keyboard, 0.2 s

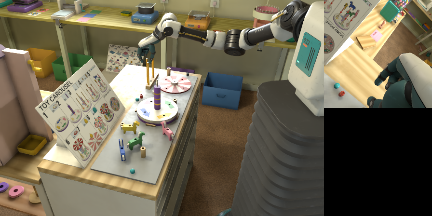R -79 631 1292, -4 100 0, -99 -4 13, 12, tips 15 27 124, 15 66 125, 6 44 74, -10 40 66, -21 39 59. Base. Camera 1652, 0 58 81, 100 0 0

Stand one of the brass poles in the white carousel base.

B -7 -33 0.2
